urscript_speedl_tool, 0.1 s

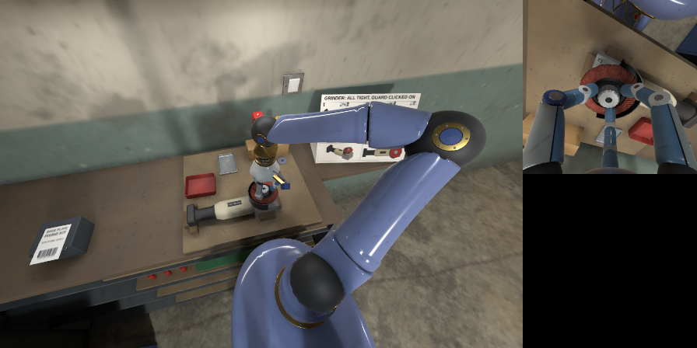R 10 557 375, 0 100 0, -99 -1 -16, 37, tips 0 -28 146, 22 14 147, -22 13 146. Base. Head -14 52. Camera 695, 0 78 62, 100 0 0

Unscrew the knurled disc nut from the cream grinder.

speedl(in_tool([-0.002, 0.002, -0.005, 0.02, -0.02, 2.15]), a=5)
rq_move(188)
set_thumb([0.000, 0.009, -0.002])
set_index([0.000, 0.000, 0.000])
set_middle([0.000, 0.000, 0.000])
set_base([0.000, 0.000, 0.00])
set_head([0.00, 0.00])
